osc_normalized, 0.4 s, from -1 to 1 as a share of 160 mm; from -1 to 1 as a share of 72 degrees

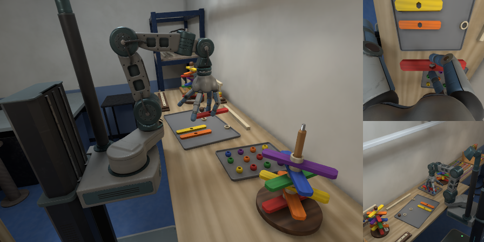R 406 119 176, 1 1 -100, 78 -62 0, 139, tips 0 -126 136, 32 0 163, 0 32 163, -126 0 136. Base. Camera 177 -643 498, 14 90 -42, 98 -19 -8

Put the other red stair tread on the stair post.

[0.149, -0.543, 0.233, 0.000, 0.000, 0.000, -0.69, 0.000, 0.000, 0.000, 0.000, 0.000, 0.000, 0.000, 0.000, 0.000, 0.000, 0.000, 0.000, 0.000, 0.000, 0.000]
